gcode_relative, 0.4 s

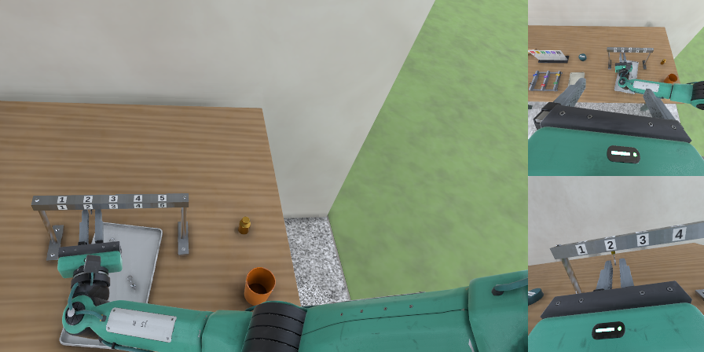R 776 -237 119, 68 -73 10, -73 -68 1, 14. L 566 89 458, 49 -60 -63, -83 -54 -14, 110. Camera 327 65 902, 21 -61 -77, -85 -50 16

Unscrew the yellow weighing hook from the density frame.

T1 G91 G1 X-13.3 Y8.6 Z0.9 A0.5 B0.0 C6.9 S14.0
T2 G91 G1 X0.1 Y-0.3 Z0.0
